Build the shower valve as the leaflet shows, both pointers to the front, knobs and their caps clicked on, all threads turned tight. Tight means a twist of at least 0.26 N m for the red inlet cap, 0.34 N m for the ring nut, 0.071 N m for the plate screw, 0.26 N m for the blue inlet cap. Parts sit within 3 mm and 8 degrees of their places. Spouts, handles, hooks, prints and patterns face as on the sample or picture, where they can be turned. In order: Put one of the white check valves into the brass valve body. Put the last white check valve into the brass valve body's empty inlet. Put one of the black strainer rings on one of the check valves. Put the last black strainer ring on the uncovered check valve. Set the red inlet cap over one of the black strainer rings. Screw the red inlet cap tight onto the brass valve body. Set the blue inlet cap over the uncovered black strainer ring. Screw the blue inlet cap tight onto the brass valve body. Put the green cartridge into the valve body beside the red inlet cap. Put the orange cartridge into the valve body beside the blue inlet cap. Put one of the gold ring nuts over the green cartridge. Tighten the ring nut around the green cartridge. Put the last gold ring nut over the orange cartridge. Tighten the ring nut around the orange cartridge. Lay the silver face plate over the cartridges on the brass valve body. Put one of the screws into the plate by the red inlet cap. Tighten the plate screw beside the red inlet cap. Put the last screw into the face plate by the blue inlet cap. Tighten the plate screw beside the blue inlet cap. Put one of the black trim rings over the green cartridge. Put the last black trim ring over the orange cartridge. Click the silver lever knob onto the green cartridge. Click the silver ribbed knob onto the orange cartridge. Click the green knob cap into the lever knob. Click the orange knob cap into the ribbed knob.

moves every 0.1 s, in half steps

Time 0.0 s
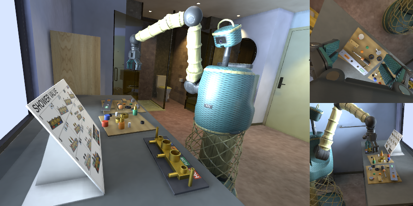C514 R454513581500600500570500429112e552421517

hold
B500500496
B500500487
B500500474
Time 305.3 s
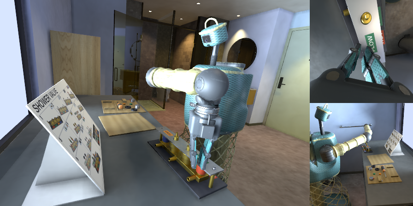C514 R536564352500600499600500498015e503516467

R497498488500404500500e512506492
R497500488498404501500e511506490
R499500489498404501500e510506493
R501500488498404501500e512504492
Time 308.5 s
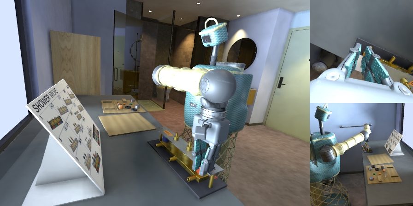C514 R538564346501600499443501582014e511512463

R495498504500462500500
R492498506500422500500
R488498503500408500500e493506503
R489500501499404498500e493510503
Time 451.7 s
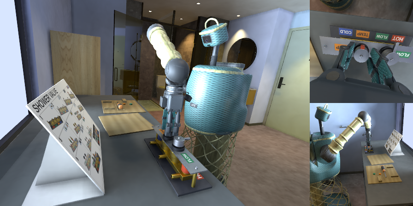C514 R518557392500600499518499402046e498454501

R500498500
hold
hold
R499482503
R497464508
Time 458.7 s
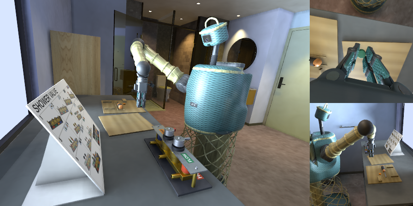C514 R482562487500600500524500403020e460463601

R544480381500500500490e505464369
R543480382e510472373
R543478382497498499500e516476377
R543478382e520480381
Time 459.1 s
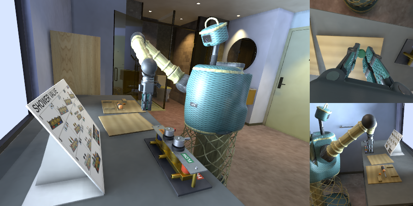C514 R491558465501600500525500403020e462456572

R543478382e524486384
R543480382498500501500e527492387
R543480382e533496389
R542478380e536500391
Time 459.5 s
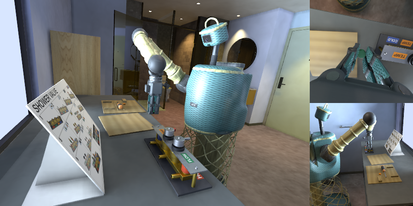C514 R502553435501600500525500403020e468454546

R542478380e537504393
R541478382e541508396
R542478380498498501500e546512398
R542478380e550516400
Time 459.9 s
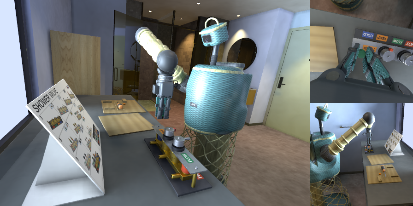C514 R512549409501600500526500404020e478456522

R542478380e554520401
R541482382e556522404
R538484390e557526410
R534490401e553528421
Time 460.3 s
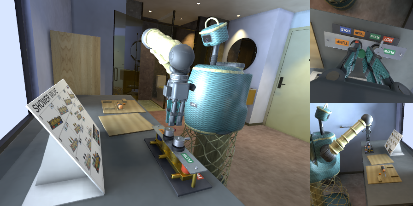C514 R520545387501600500526500404020e490461500

R525500419e544530434
R518508440e532526451
R509516464496498502500
R501514484
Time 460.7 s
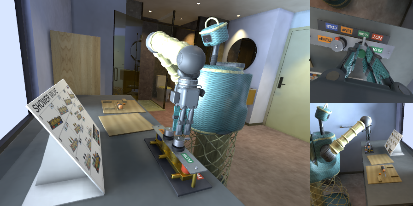C514 R525548373500600499527499404020e498467488

R497508495
hold
hold
hold
hold
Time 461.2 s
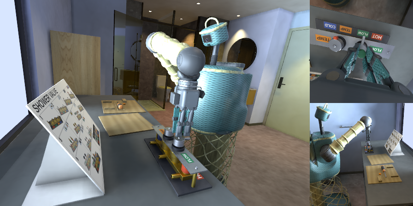C514 R525549373500600499527499404020e498468488

R498504501
R498510501
R498516501
R500518500
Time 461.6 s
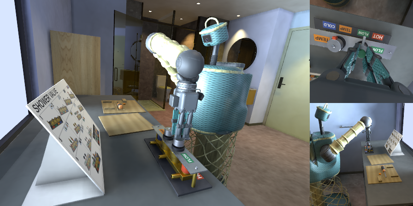C514 R525551373500600499527499404020e498469487

R500514500
R501508502
R500508500
hold
R502504499
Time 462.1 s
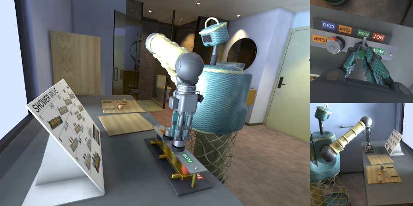C514 R525552373500600499527499404020e498469487

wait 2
R500510500
R500514500
R500520500
R500526500
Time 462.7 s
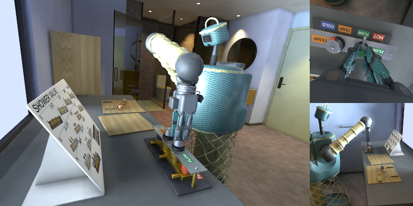C514 R525553373500600498527498404020e498469487

R502528499
R500530500
hold
R500530500502500499500
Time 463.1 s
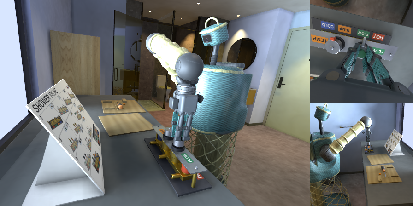C514 R525553373500600498527498404020e498469487

hold
hold
R500520500e496512495
R500510500e496508497
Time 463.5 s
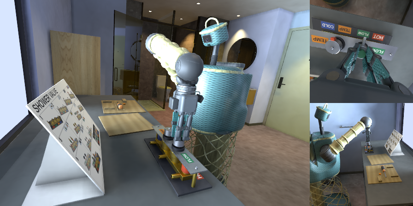C514 R525553373501600499527498404020e497469487

R500504500e499502498
R500500500500500500510e501500497
hold
hold
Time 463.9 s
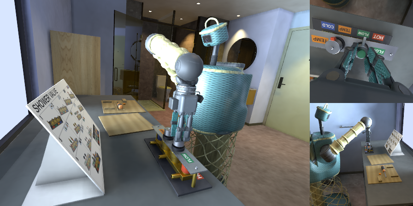C514 R525553373501600499527499404030e497470487

hold
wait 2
R498484505
R494468514500498500500
R486460536500488500500
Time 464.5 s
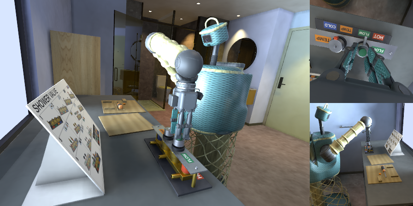C514 R524549374501600499527499404030e497467489

R475466559500476500500e457476554
R460476584500462500500e435480578
R453488605500454500500e425486592
R451498615502450499500e422492600
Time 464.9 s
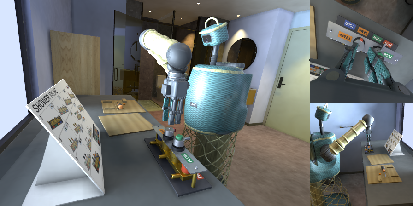C514 R517544392500600498551498414030e484462505

R449504616502450499500e424500604
R451508615502450499500e428506604
R449508616502450499500e432512606
R449506616502450499500e436518611
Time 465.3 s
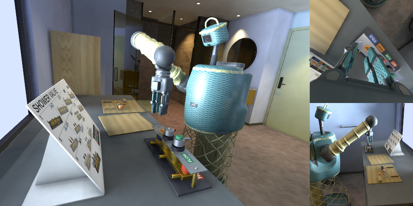C514 R506545417501600498580498440030e468463529

R449506616503450501500e441522613
R449508616503450501500e447526615
R449508616502450499500e451528619
R449506616502450499500e458532620
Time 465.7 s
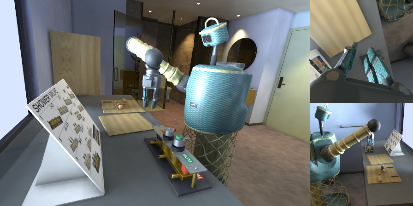C514 R494547443501600498596499474030e456468555

R451506615503450501500e465534621
R451508615503450501500e471540623
R449508616502450499500e479544626
R449506616502450499500e487546629
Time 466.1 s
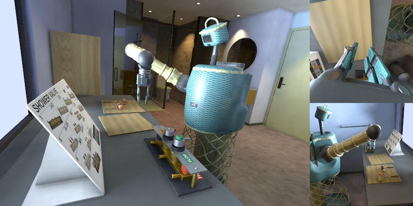C514 R485548465500600498600500507030e449477583

R449506616503450501500e493550628
R450506613503450501500e500552624
R450508613502450499500e508554627
R448508614502450499500e517556627
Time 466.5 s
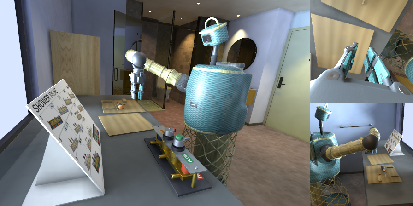C514 R472550493501600498588500548030e449489612

R449506616501450502500e526560627
R451506615501450502500e533562619
R449506616503450501500e540562614
R448506614503450501500e545562607
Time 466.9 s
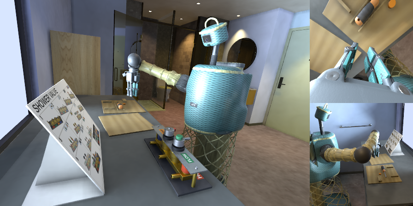C514 R461552519501600498564501577030e456503639

R448508614503450501500e550568603
R450516613503450501500
R450528608502450499505
R459548593502450499500
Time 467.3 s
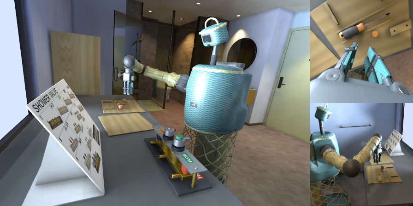C514 R452555541501600498534501594030e468518661

R468564571501450502500
R480568545501448502500
R490562525501450502500
R495548509503460501500
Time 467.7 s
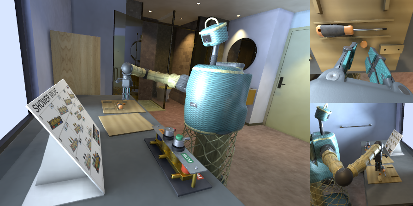C514 R445570555501600498492502600035e476527671

R499530503503470501500
R500514500500484500500
hold
hold
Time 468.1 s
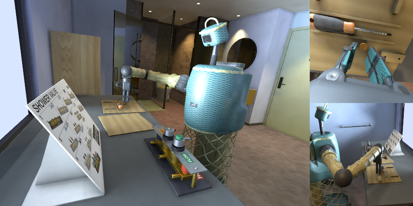C514 R445574556501600499478501597035e476528671

R501498497500500500500
R502500499
R503508501501500502500
R502516504
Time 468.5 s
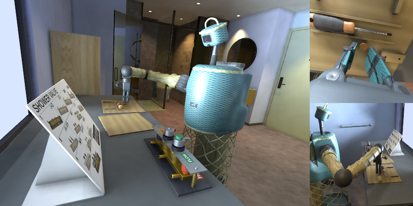C514 R445575556501600499478501597035e476528671

R502522504
R503522501
R502516499
R501508497
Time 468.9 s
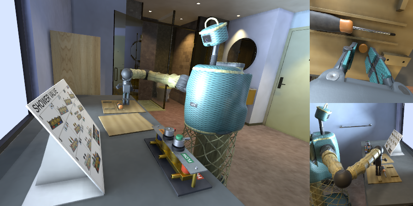C514 R445580556500600499478501597035e477529672

hold
R500500500
R500498500500500500478
hold
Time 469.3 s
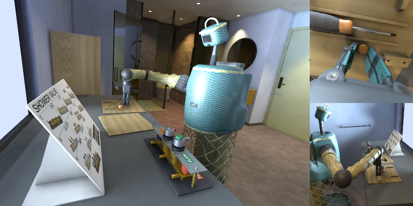C514 R445580556500600499478501597035e477529672

hold
R502500499
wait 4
R502500499
hold
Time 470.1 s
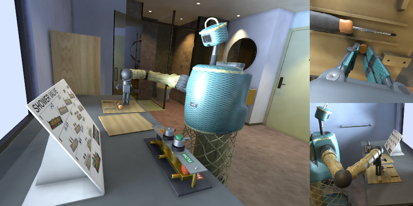C514 R445580556500600499478501597022e477529672

hold
R503482496
R505462491
R511446477500506500500
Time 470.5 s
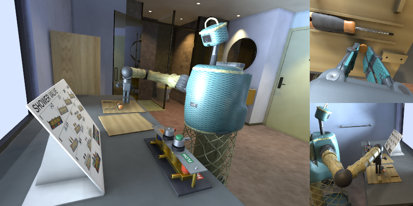C514 R446574555500600499478501598022e476528671

R521440456502512499500
R532444429502518499500
R542452404500522500500e440438422
R551466389500522500500e433438403
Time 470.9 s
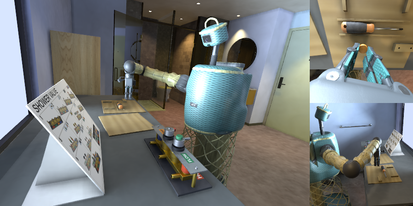C514 R454563538500600500493500600022e466517659

R552478383500522500500
R553484381497524499500
R553484381497524499500
R553484381497524499500e455440375
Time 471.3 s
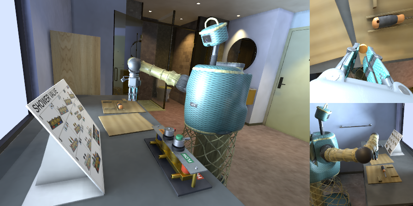C514 R465559512500600500511500599022e454502634

R553486381500522500500e460448371
R553486381498522501500e469448368
R553486381497524499500e479450370
R553484381497524499500e487452368
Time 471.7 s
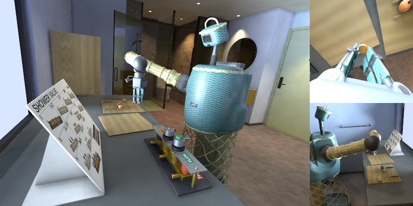C514 R477555486500600500528500596022e447490604

R553484379497524499500e495456367
R551486380498524501500e503460368
R552486382498522501500e512464368
R553484381497522499500e519468369
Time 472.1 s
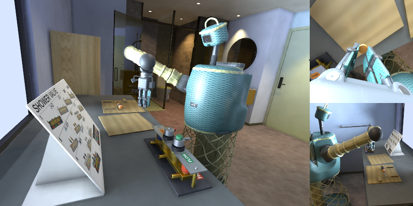C514 R489552459500600500544500590022e448481574

R553484379497524499500e525470372
R551484380498524501500e532474373
R551484380498524501500e538478377
R551484380498524501500e543482382
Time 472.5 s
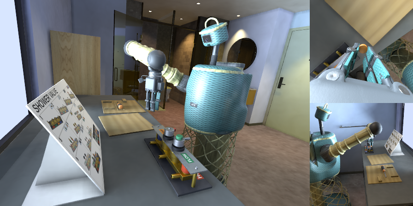C514 R501548433500600500560499580022e455474545

R551486380498522501500e547486386
R551486380498522501500e554488387
R551486380497524499500e559492392
R548490388498524501500e560498400
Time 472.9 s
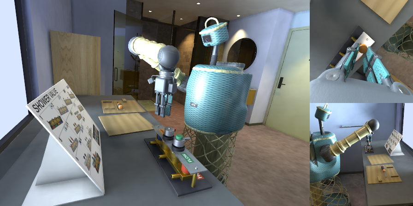C514 R512545407501600501573499568022e467472520

R543496397498524501500e559502407
R534504415498522501500e548506425
R526512434498522501500e537508444
R514518460496520500500
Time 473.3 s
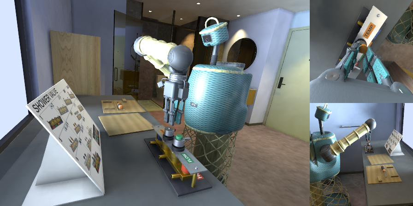C514 R520547390500600500584499555022e479473502

R504518480497514499500
R499510494498508501500
R499504498
hold
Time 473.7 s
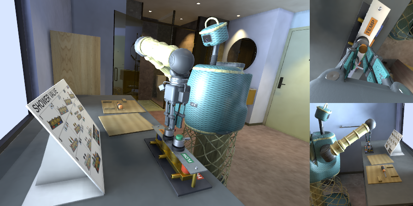C514 R520549388500600499586500550022e480473500

hold
hold
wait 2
R498500501
hold
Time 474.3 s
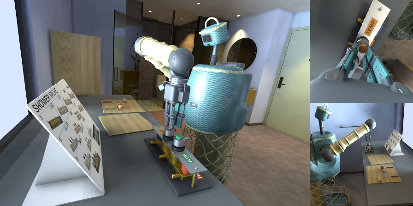C514 R520549389500600499586500550022e480473500

hold
hold
R500504500
R500508500
R500514500
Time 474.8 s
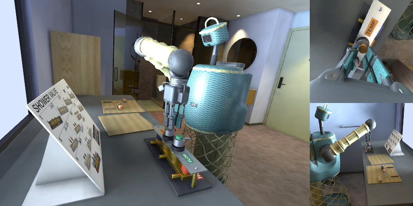C514 R520550389500600499586500550022e480474500

R500516500
R500512500
R500508500
R500504500
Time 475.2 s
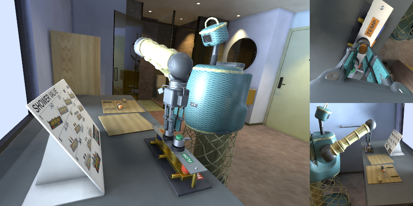C514 R520552388500600499586500550022e480475500

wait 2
R500508500
R500514500
R500520500
R500526500e490520498
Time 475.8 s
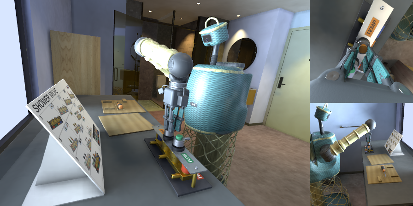C514 R520552389500600499586501550022e480474499

R500530500e488522499
R500532500e491516500
Re493514499
hold
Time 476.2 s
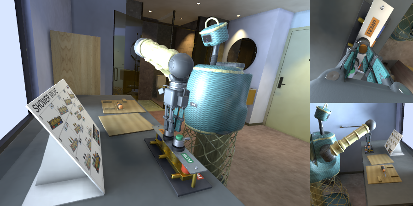C514 R520553389499600499586501550022e480475499

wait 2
R500520500
R500510500
R500504500
R500500500499500498510
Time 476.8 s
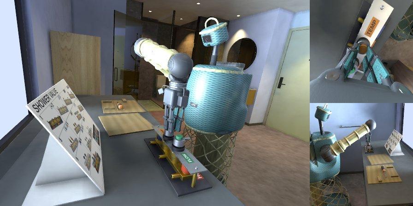C514 R520553389500600499586501550022e480475499

R500500500499500498509
hold
hold
hold
hold
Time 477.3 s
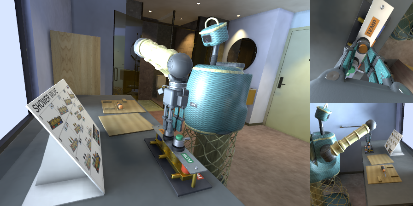C514 R520553388501600499586500550031e479475500

R500482500
R500460500
R500438500e508478507
R500424500500500500529e511474508
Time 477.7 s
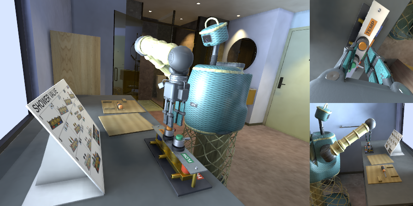C514 R520545389501600499586500550031e480472501

R499420498e515470508
R502422499e517470507
R502434499e513478505
R500456500
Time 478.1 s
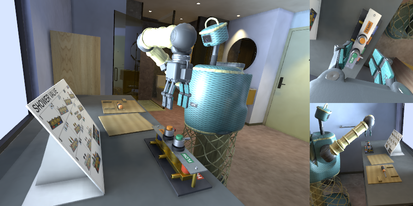C514 R520528388501600499586500550060e483466503

R500478500
hold
hold
hold
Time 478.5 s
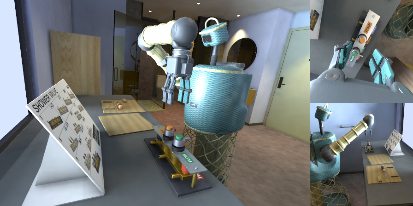C514 R520525388501600499586500550060e484465503

hold
R500500500
hold
hold
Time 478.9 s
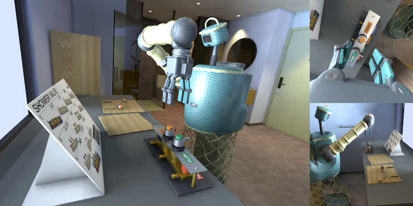C514 R520525388501600499586500550060e484465503

hold
hold
hold
hold
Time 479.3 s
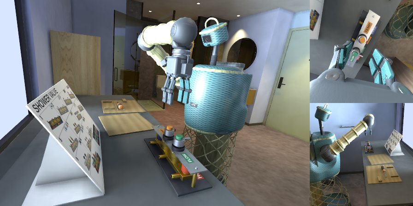C514 R520525388501600499586500550060e484465503

done
